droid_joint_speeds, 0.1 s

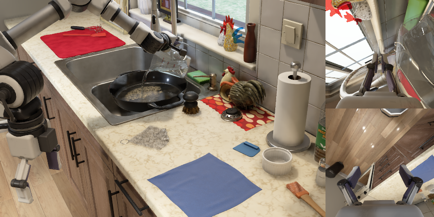R joints 151 0 94 0 -56 0, 564 -246 264, 0 0 -100, 0 100 0, 96. L joints 132 48 79 48 62 14, 576 801 217, 21 94 -28, -45 -16 -88, 9. Torso joints 720. Camera 1001 -791 759, -27 84 -46, 96 28 -5

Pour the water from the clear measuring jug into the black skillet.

[0.01, 0.00, 0.01, 0.00, 0.00, 0.00, 0.00, 0.16, 0.14, 0.23, -0.35, 0.11, 0.27, 1.00, 0.000]
